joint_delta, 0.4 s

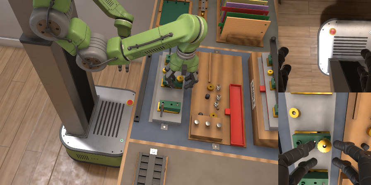R joints -9 -20 39 96 115 154 121, 400 -146 893, 0 0 -100, 100 6 0, 32, tips 18 -24 147, 18 24 147, -18 22 147, -18 -23 147. L joints -22 -47 20 78 164 60 -85, 126 179 602, 0 0 -100, 0 -100 0, 126, tips 18 74 147, 18 -74 147, -18 -74 147, -18 74 147. Torso joints 767. Base. Camera 357 -750 1692, -10 55 -83, 99 17 -1

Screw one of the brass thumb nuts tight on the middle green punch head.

R493475589405563425077499t500500500i500500500m500502500r500499500 L500511480508500500500500 T502 B500500500
